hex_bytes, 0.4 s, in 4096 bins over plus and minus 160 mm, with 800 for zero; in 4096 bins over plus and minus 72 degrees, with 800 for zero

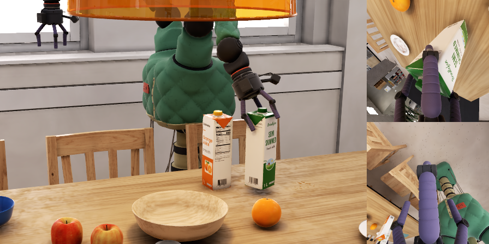R -507 278 2398, 0 100 0, -36 0 93, 102. L 244 416 1729, 43 82 -38, -61 57 55, 78. Camera 1372, 0 23 97, 100 -1 0

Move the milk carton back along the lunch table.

8037FB801800800800001AD47299467FA7E37D145C
